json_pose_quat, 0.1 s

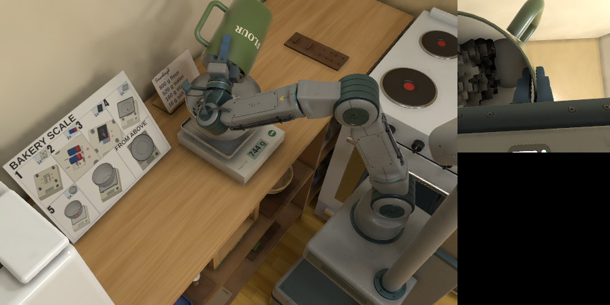R 607 97 382, 53 -78 33, -8 34 94, 7. Camera -37 769 1182, 40 -42 -82, -73 -69 0
{"arm": {"position": [0.607, 0.097, 0.382], "rotation": [0.792, 0.543, 0.203, 0.193], "gripper": 0.007}}

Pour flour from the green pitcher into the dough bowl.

{"arm": {"position": [0.604, 0.109, 0.380], "rotation": [0.798, 0.534, 0.201, 0.193], "gripper": 0.000}}
